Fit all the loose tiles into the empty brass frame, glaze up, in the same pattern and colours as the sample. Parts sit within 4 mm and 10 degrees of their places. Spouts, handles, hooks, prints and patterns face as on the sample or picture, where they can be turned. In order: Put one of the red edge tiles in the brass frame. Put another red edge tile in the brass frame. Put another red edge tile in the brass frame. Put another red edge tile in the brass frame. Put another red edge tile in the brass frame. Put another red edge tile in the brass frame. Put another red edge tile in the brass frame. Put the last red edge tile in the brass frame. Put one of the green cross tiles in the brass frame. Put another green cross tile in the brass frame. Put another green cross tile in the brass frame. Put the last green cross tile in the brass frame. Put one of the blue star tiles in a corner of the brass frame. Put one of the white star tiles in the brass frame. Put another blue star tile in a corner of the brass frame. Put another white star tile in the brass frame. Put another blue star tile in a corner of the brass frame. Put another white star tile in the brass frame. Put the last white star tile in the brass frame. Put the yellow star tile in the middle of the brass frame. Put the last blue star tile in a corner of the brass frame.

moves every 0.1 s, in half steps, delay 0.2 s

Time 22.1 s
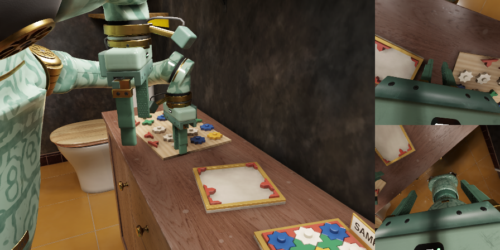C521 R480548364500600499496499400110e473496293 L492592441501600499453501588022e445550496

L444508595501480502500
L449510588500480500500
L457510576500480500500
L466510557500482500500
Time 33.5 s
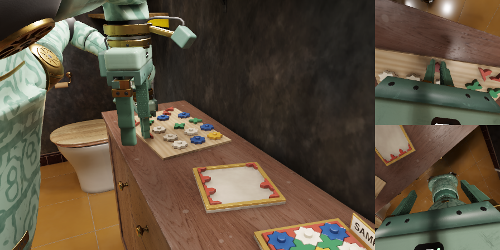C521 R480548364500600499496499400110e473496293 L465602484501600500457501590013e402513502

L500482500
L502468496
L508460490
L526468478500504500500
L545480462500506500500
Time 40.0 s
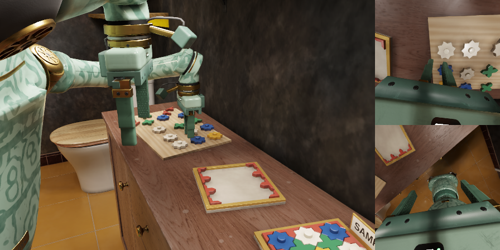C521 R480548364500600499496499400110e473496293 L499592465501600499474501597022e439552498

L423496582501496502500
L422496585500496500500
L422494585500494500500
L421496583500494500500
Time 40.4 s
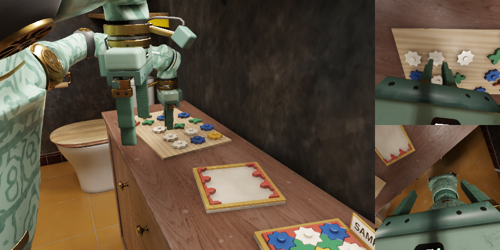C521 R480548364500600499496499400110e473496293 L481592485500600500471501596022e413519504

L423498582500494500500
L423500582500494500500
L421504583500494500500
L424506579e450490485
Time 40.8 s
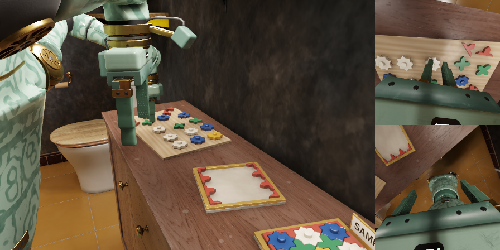C521 R480548364500600499496499400110e473496293 L464592502501600499466501594022e399505499

L428510575501496502500e456500488
L434512566501496502500
L450512550501496502500
L466510534500496500500
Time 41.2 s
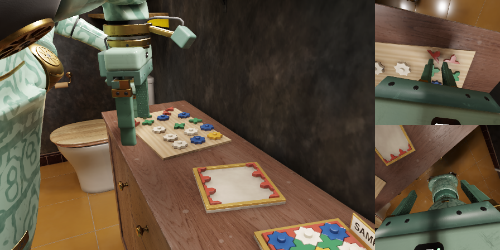C521 R480548364500600499496499400110e473496293 L451594517501600499464501593022e391504497

L482508520
hold
L498502501
hold
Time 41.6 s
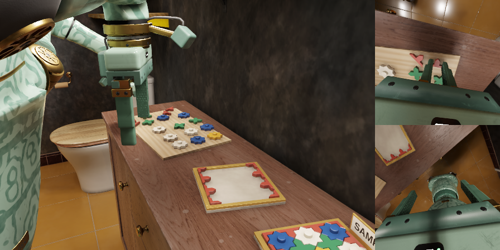C521 R480548364500600499496499400110e473496293 L445596524501600499462501592022e388505496

hold
hold
L500498500
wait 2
L499506498
L499514498
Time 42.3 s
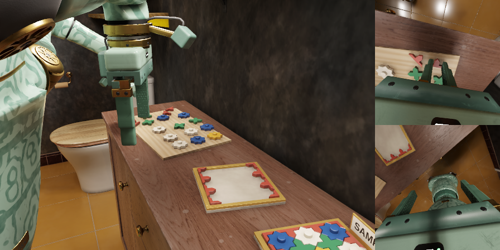C521 R480548364500600499496499400110e473496293 L445597524501600499462501592022e388505496

L500520500
L500520500
L500516500
L500510500
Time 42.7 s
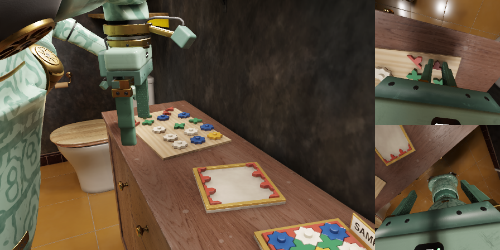C521 R480548364500600499496499400110e473496293 L445600523501600499462501592022e389506497

L497506499
hold
hold
L500498500
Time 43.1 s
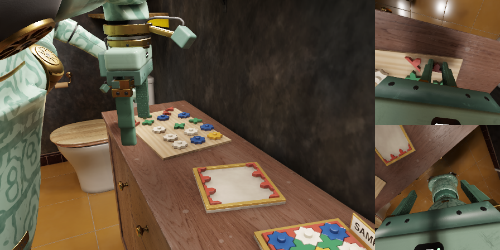C521 R480548364500600499496499400110e473496293 L445602523501600499462501592022e390507497

L500498500502500499478
hold
hold
hold
hold
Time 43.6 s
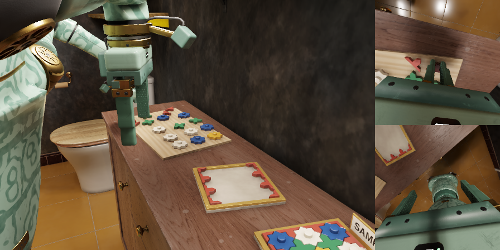C521 R480548364500600499496499400110e473496293 L445602523501600500462501592013e389507497

hold
L500490500
L499482498
L501468495500502500500
L507460489498508501500
L519466468498518501500
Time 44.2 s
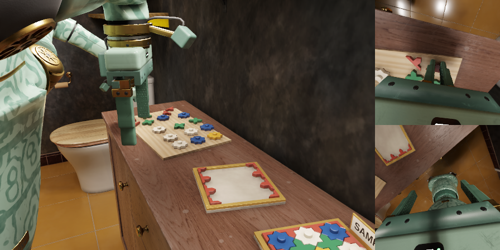C521 R480548364500600499496499400110e473496293 L445600523501600500462500592013e389506497

L532480447500528500500e502498499
L545490427500532500500e511506507
L555498412500534500500
L558500406500536500500
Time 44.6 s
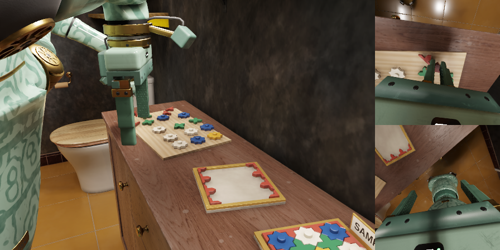C521 R480548364500600499496499400110e473496293 L449594517501600500474500596013e388503496

L559500403500536500500
L559500403497536499500
L557500404497536499500e553544523
L560500405499536498500e561558525
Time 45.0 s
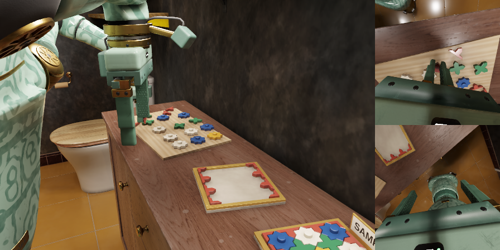C521 R480548364500600499496499400110e473496293 L462593495500600500503500600013e398507500

L560500405500536500500e570570524
L559500403500536500500e583590519
L558500401500536500500e588618511
L559500403497536499500e596636495
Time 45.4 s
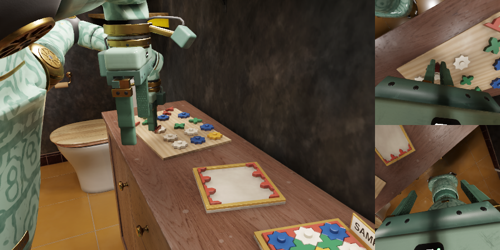C521 R480548364500600499496499400110e473496293 L475593475500600500529500596013e413523505

L557502404497536499500e603636475
L559500403500536500500
L559500403502536499500
L559498403502538499500
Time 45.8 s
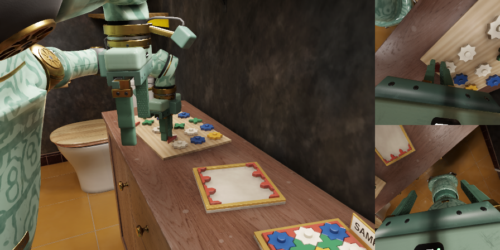C521 R480548364500600499496499400110e473496293 L485594457500600498550501587013e429544503

L559498403501538497500
L557500404499536498500
L556500402499536498500
L556500402499536498500
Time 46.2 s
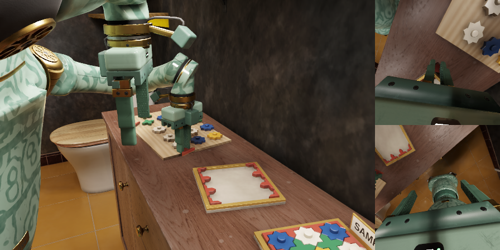C521 R480548364500600499496499400110e473496293 L500593434500600499574500568013e457559485

L557502404499536498500
L557506407500536500500e562502413
L555510408500536500500e554498413
L549512418499536498500
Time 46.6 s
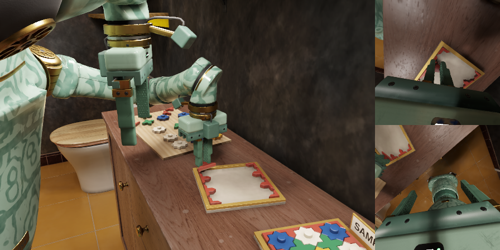C521 R480548364500600499496499400110e473496293 L511594415500600499587500549013e470561471

L541516432499532498500
L528516453497526499500
L517514474497518499500
L506512490499510498500e502504492
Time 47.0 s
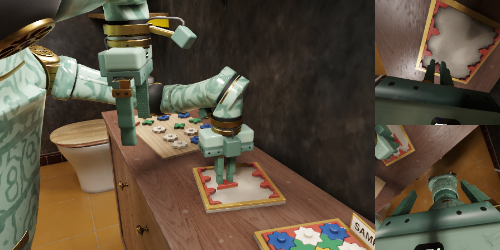C521 R480548364500600499496499400110e473496293 L522596396499600500597501522013e480563450

L501508497e502496503
Le500496504
hold
hold
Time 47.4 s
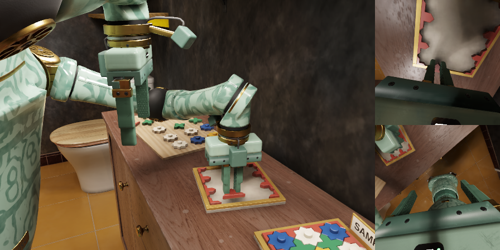C521 R480548364500600499496499400110e473496293 L524598394500600499599500516013e481563449

hold
hold
L498502501
L498504501
L498506501
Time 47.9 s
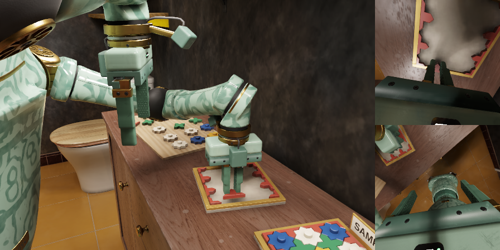C521 R480548364500600499496499400110e473496293 L524599394500600499599500516013e480563449

L497510499
L497512499
L500512500
L500508500
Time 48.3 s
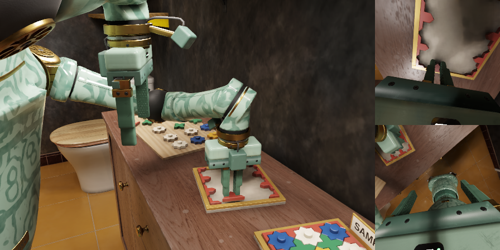C521 R480548364500600499496499400110e473496293 L523601394500600499599500516013e480564449

L500504500
hold
L498502501
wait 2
L498502501500502500510
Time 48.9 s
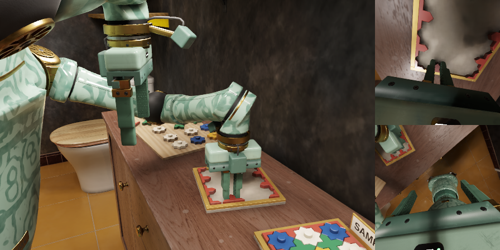C521 R480548364500600499496499400110e473496293 L524602394500600499599500516013e479566449

L498502501500502500509
hold
L499498498
L499492498
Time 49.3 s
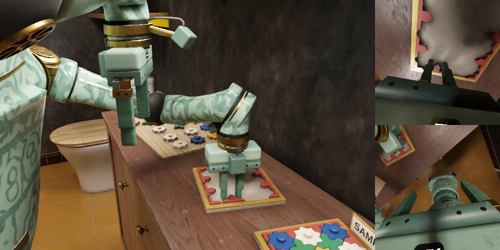C521 R480548364500600499496499400110e473496293 L523603394500600499599500515022e479566449

L500484500
L498470504500498500500
L494456506500496500500
L488454519500492500500
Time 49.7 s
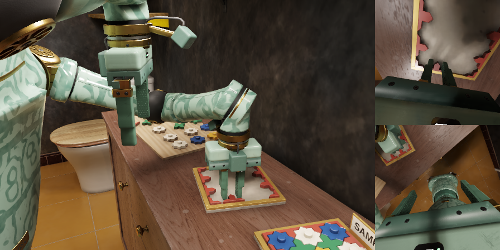C521 R480548364500600499496499400110e473496293 L524601394500600499599500515022e480565449

L475468540500486500500
L460482563500480500500
L449492579500478500500e459492584
L441498590500478500500e447496591
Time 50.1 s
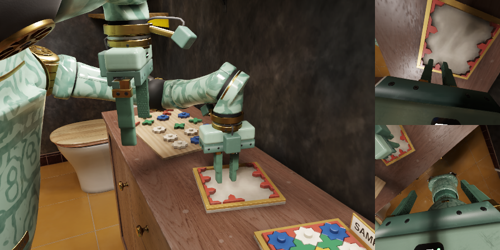C521 R480548364500600499496499400110e473496293 L518593402501600499597500525022e478557460

L439500594501478502500e438492592
L438500596501476502500e430488590
L439498594499476503500
L438500596499478503500
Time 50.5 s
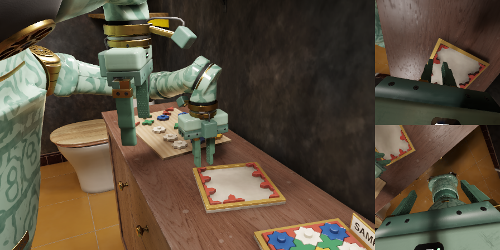C521 R480548364500600499496499400110e473496293 L506592421501600499591499541022e465556479

L440500595501478502500
L438500596501476502500
L438500596500476500500
L440500595500478500500
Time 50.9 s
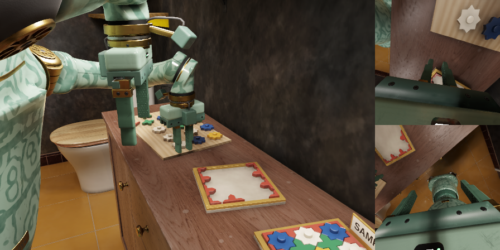C521 R480548364500600499496499400110e473496293 L494592442501600499583500556022e446550496

L440498595501478502500
L439498594501476502500
L437498595500476500500
L437498595500478500500
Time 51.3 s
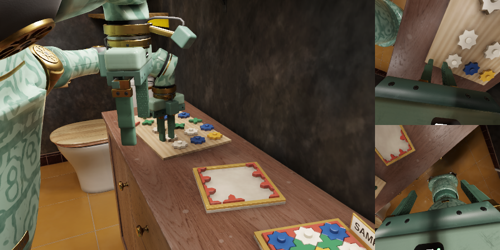C521 R480548364500600499496499400110e473496293 L481592462501600499572500569022e422535505

L440496595500478500500
L442498594500476500500
L439500594500476500500
L437502595501476502500e431464478
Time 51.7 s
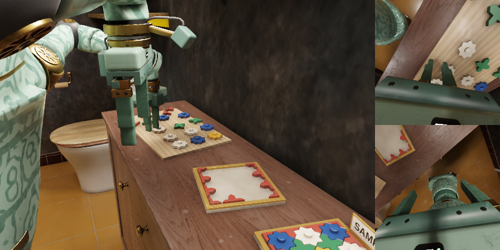C521 R480548364500600499496499400110e473496293 L469592482501600499560500580022e402515503

L439504594501478502500e442480480
L443510589500478500500
L447512580500478500500
L455512566503478501500
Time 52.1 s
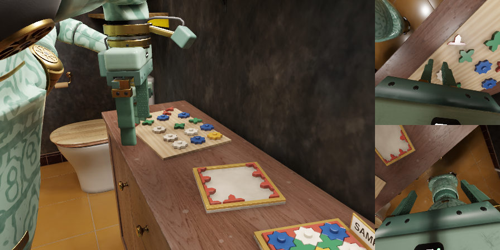C521 R480548364500600499496499400110e473496293 L456594502501600499545500589022e389510498

L468510549503482501500
L480508530501488502500
L491506512500494500500
L498504504
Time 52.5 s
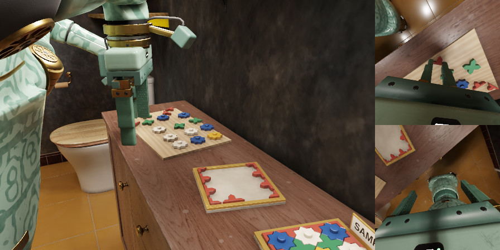C521 R480548364500600499496499400110e473496293 L449596513501600500533500594022e386508497

hold
hold
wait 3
L499506498
L499512498500498500500
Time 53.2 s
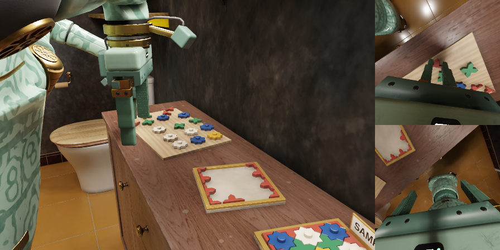C521 R480548364500600499496499400110e473496293 L449597513501600500533500595022e385509497

L499518498
L499518498
L499514498
L498510501
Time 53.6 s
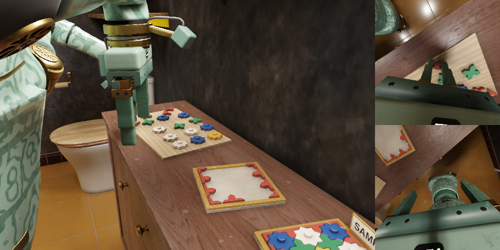C521 R480548364500600499496499400110e473496293 L449600513501600499532500595022e386509497

L500506500
hold
hold
hold
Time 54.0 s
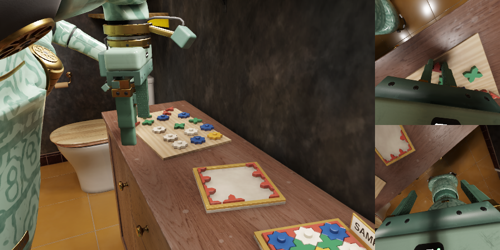C521 R480548364500600499496499400110e473496293 L449602513501600500532500595022e387510498

L498498501500500500478
hold
hold
hold
hold
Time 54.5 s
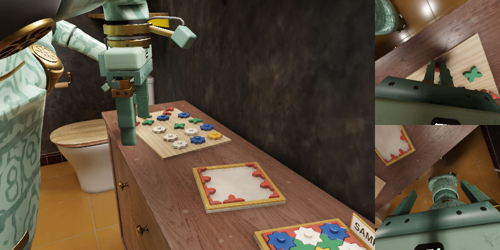C521 R480548364500600499496499400110e473496293 L449602513501600500532500595013e387510498

hold
L499492498
L501482497e492500498
L502468496500502500500
L506460490500504500500
L519468473500510500500
L536480454500516500500
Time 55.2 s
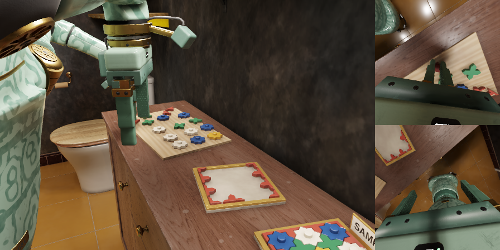C521 R480548364500600499496499400110e473496293 L449598513502600500532500595013e386510497

L550490434500520500500
L560496421500522500500
L565498413500522500500e555530523
L567500412500522500500e561542525
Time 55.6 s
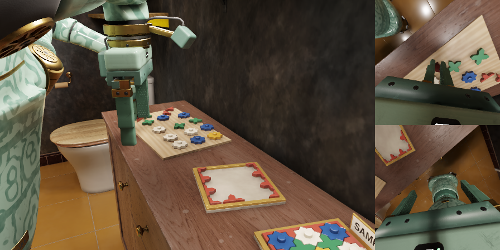C521 R480548364500600499496499400110e473496293 L457593501501600500544499590013e392509499

L567500412499522498500
L567500412499522498500
L566500411500522500500
L566500411500522500500
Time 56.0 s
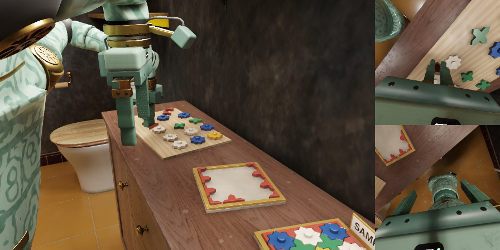C521 R480548364500600499496499400110e473496293 L471593483501600500558499582013e406519504

L567500412497522499500
L567500412499522498500
L566500411500522500500e608592467
L566500411500522500500
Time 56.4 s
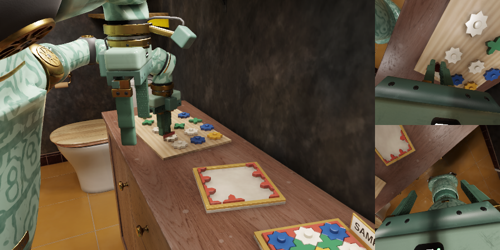C521 R480548364500600499496499400110e473496293 L484593466501600499569500572013e422535505

L566498411502522499500
L564500412502522499500
L564500412499522498500
L564500412499522498500
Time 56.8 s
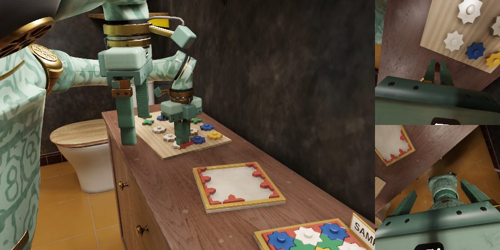C521 R480548364500600499496499400110e473496293 L498593447500600499580500561013e445551496

L566498411499522498500
L567498412499522498500
L565500413499522498500e567518412
L563502414499522498500
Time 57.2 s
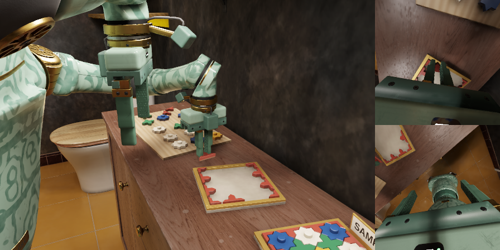C521 R480548364500600499496499400110e473496293 L514593426500600499589500545013e468557476

L563508414499522498500
L563510417499522498500
L553514428499522498500
L544516440499520498500
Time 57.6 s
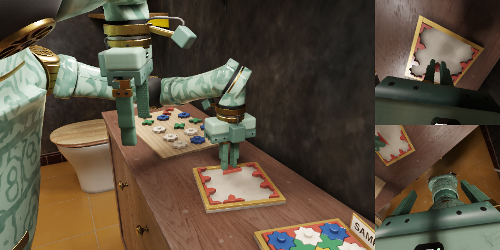C521 R480548364500600499496499400110e473496293 L528594408500600499595501530013e480559455

L530514460499516498500
L517512478499510498500
L508510493
L502508499499502498500e498512492
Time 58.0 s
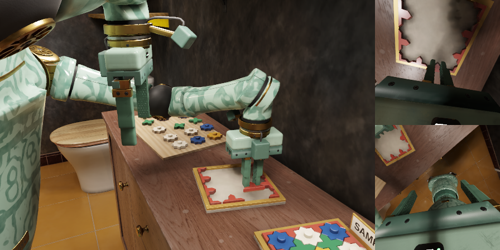C521 R480548364500600499496499400110e473496293 L536597397500600499598501518013e483560444

L500504500
hold
hold
hold
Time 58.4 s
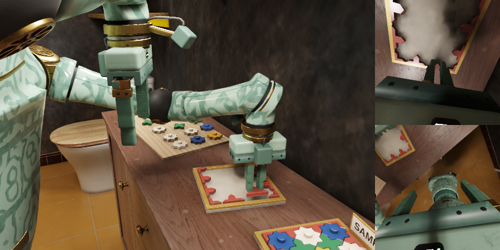C521 R480548364500600499496499400110e473496293 L537599395501600498599500516013e483562441

hold
L498500501
L498502504
L498506504
L498510501
L500512500
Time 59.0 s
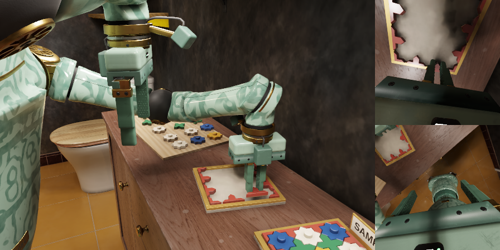C521 R480548364500600499496499400110e473496293 L537599396501600498599500516013e483562442

L500510500
L498508501
L497504499
hold
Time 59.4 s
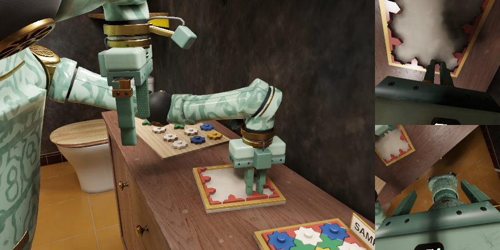C521 R480548364500600499496499400110e473496293 L537602396501600498599500516013e482564442

hold
L500500500500500500510
L500500500500500500509
hold
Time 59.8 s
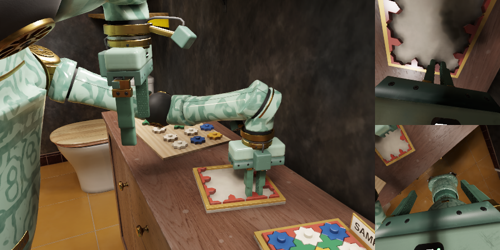C521 R480548364500600499496499400110e473496293 L537602396501600498599500516018e482564442

hold
L497492499
L498484501
L498470504
L497456506500502500500
